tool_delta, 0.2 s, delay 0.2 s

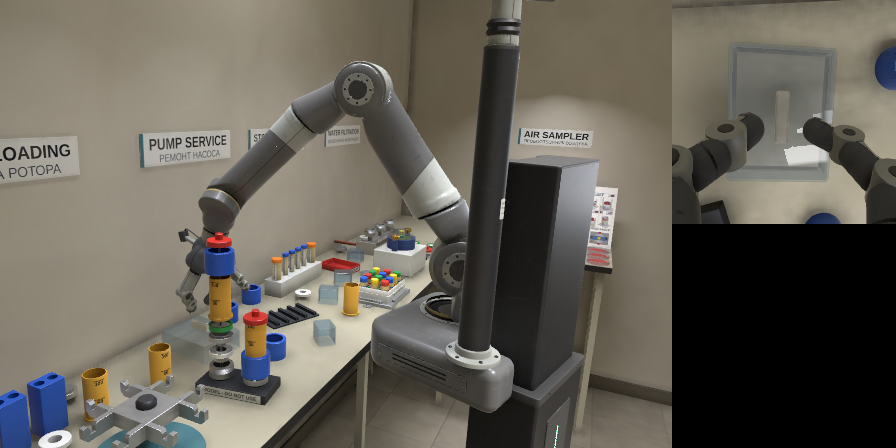R -316 470 1200, -26 94 23, 55 -5 83, 29, tips 0 -28 175, 30 125 157, 0 25 178, -30 125 157. Base. Camera 595, 1 22 98, 100 -3 0

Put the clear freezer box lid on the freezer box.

R491500525500500501499t500500500i500499500m500500500r500500500 B500500500
